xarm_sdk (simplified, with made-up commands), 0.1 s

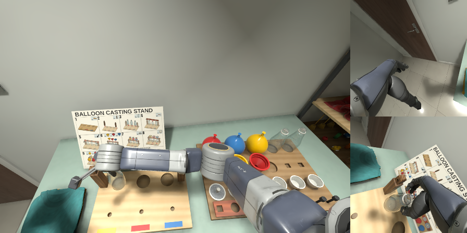R 435 211 967, 1 -3 -100, 79 61 -1, 46, tips 15 16 124, 24 77 125, 6 77 125, -10 40 63, -21 39 57. L 161 684 1245, 0 -1 -100, -60 -80 0, 96, tips 15 12 123, 21 -106 124, 4 -106 125, -13 -107 122, -28 -104 102. Base. Camera 114 -8 1545, 71 -10 -70, -13 -99 0
right.set_servo_cartesian([435.5, 211.2, 966.7, -179.5, 1.6, 127.5])
right.set_gripper_position(411)
right.move_thumb(14.5, 15.5, 124.5)
right.move_index(24.3, 77.1, 125.3)
right.move_middle(6.2, 76.9, 124.8)
right.move_ring(-9.9, 40.3, 62.7)
right.move_little(-21.3, 39.2, 57.1)
left.set_servo_cartesian([161.4, 683.7, 1244.6, 179.7, -0.2, -36.9])
left.set_gripper_position(850)
left.move_thumb(15.1, 12.0, 123.1)
left.move_index(21.1, -105.7, 124.2)
left.move_middle(4.0, -106.2, 125.3)
left.move_ring(-12.5, -106.9, 121.5)
left.move_little(-28.1, -104.4, 102.2)
base.move(0.0, 0.0, 0.0)

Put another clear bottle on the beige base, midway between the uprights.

right.set_servo_cartesian([436.0, 211.3, 967.9, -179.5, 1.6, 127.5])
right.set_gripper_position(414)
right.move_thumb(14.6, 15.6, 124.2)
right.move_index(23.3, 77.1, 125.3)
right.move_middle(6.1, 77.3, 124.7)
right.move_ring(-9.9, 40.2, 64.8)
right.move_little(-21.2, 39.6, 58.1)
left.set_servo_cartesian([161.5, 683.6, 1244.5, 179.7, -0.1, -36.9])
